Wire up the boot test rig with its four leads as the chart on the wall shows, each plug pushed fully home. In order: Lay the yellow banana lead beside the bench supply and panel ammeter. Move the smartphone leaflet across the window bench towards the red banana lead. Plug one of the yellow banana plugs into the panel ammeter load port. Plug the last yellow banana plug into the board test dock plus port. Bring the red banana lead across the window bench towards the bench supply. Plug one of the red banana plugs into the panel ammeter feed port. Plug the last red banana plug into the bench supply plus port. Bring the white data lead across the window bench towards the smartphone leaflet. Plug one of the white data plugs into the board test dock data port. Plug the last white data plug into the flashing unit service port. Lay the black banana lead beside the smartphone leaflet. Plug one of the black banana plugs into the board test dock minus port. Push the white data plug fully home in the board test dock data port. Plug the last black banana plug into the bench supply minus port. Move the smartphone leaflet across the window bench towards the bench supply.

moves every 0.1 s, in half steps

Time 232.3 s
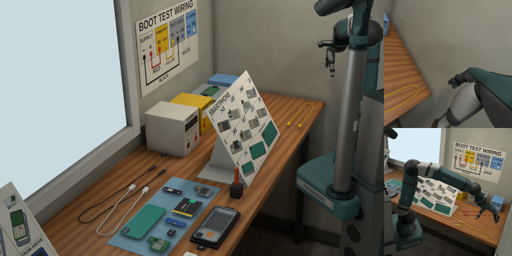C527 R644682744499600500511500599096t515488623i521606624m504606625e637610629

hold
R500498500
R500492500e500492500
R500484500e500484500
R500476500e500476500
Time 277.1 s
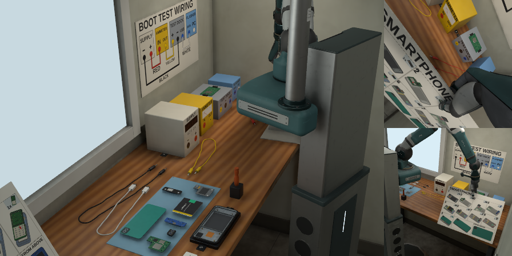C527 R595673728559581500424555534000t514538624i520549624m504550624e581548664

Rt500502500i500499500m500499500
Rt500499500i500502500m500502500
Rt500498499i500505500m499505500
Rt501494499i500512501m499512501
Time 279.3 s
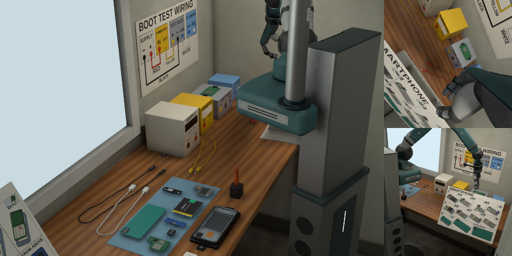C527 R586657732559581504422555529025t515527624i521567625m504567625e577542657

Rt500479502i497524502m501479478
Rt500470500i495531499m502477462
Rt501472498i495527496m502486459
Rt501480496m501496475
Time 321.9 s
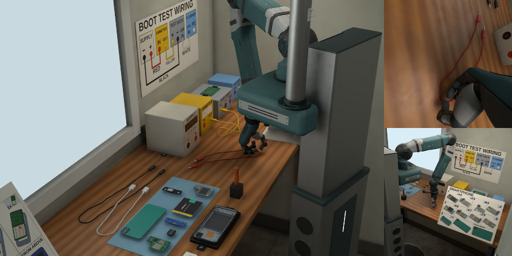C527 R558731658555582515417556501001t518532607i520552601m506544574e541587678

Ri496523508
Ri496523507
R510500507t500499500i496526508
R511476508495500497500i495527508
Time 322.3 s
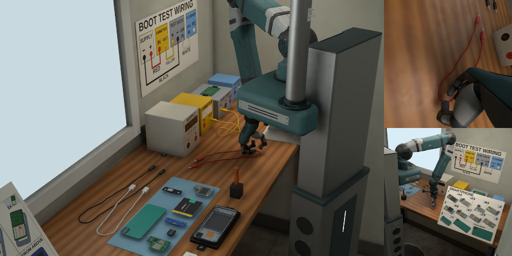C527 R557729657555582515417555501007t518531607i518563606m506543574e540586677

R511452510489500494500t499497500i495527507
R511432508488500493500
R509434505489500494500i501491499
R504462502i503483497
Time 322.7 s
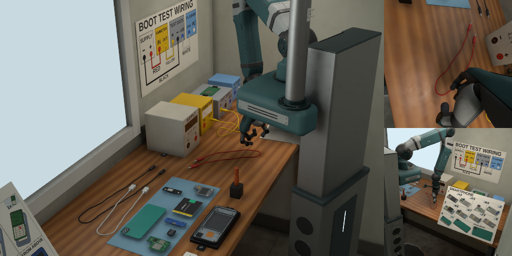C527 R559717658558581509419558497018t517528607i515578610m506543574e545572673

Ri502483497
hold
R502500501t500501498
hold
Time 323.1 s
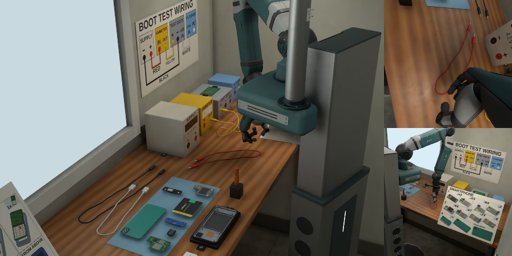C527 R559717658558581509419559497011t517529606i517566608m506543574e545570673

Rt501500500i500499500
R487496502502508501500t500499501
R464486504506522506500
R444478504511538510500
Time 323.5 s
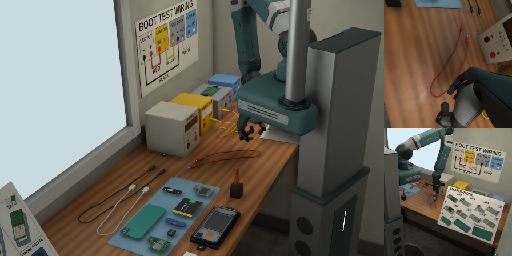C527 R554715659557582505418556507011t517528606i517566608m506543574e543569671

R430474499512548515500
R426476499510550519500
R424482498508552523500
R425488497508552524500
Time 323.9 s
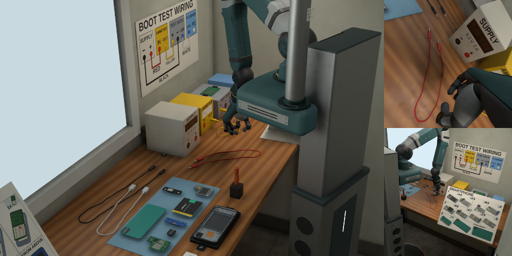C527 R539711658545589492420544540011t517528606i517566608m506543574e536563663

R427494493507550526500
R430498488505548530500
R431502484503548533500
R436506480502546535500
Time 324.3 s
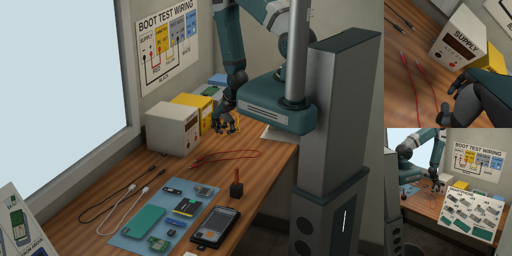C527 R524710656521596484431526568011t517528606i517566608m506543574e528564658

R443514475500544538500
R452520470501540541500
R463528467502538544500
R472534467501534546500
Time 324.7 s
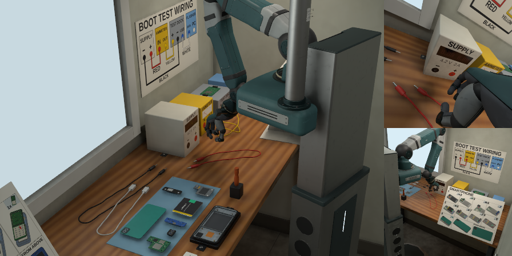C527 R515714651492598482446510583011t517528606i517566608m506543574e518576656

R479538466500530547500
R487530473500522538500
R494516486500512521500
hold
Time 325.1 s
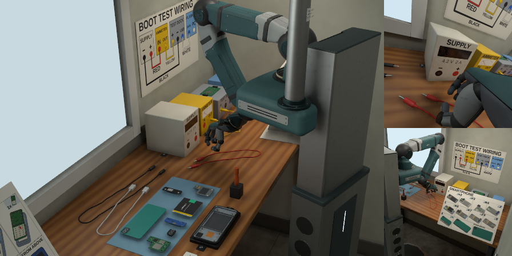C527 R511719646465593486458499591011t517528606i517566608m506543574e511595656

R501502498
R501502498500500500500
R493508501
R478520504500496500500
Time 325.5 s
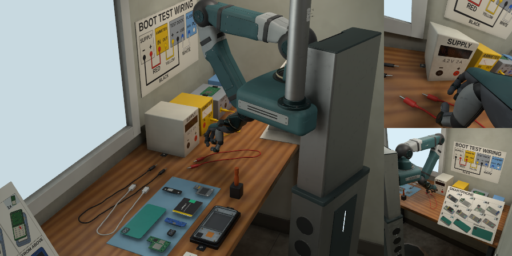C527 R510720646465592485458499591011t517528606i517566608m506543574e511595656

R466532505500494500500
R460538504500492500500
R467540503500494500500
R478538502
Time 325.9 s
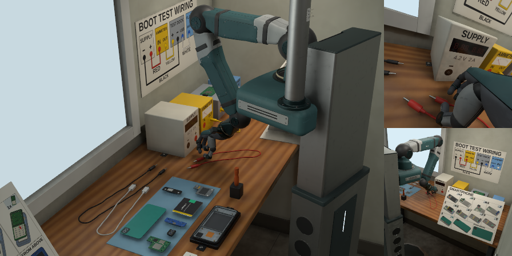C527 R502729647466592484454499589011t517528606i517566608m506543574e508600653

R490534502
R497528501
R500520500t501505500i501495500
R500510500
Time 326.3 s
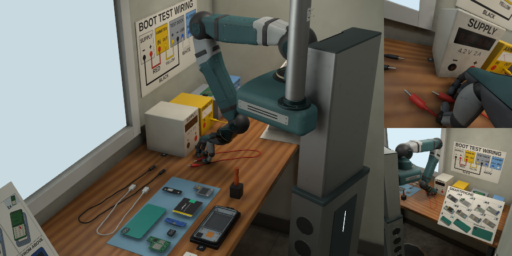C527 R502733647465592483454499589010t518529606i518565608m506543574e507605653

R500508500i501495500
Ri500495500
Ri500495500
Rt499500501i500495500
